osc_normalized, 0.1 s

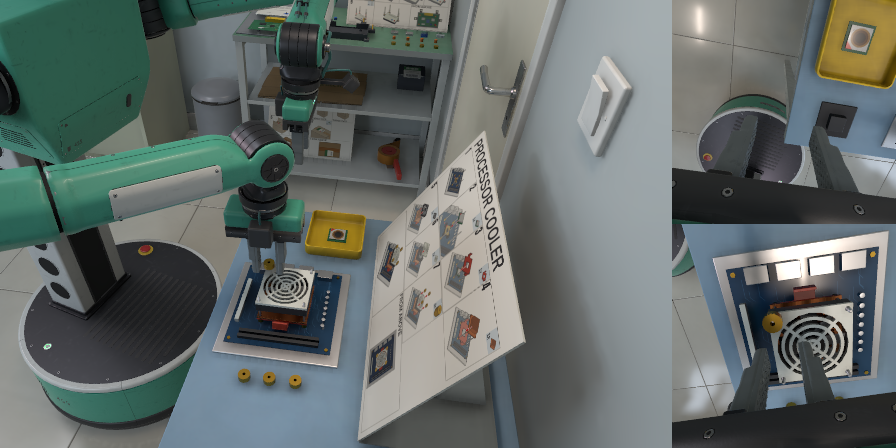R 622 -198 100, 0 -1 -100, 96 29 0, 27. L 552 73 139, 0 -1 -100, 25 -97 1, 48. Camera 909 -684 675, -26 71 -66, 93 37 4

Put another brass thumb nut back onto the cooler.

[0.057, -0.120, -0.001, 0.003, -0.007, 0.324, 0.51, 0.001, -0.002, 0.000, 0.000, 0.000, 0.000, 0.12]
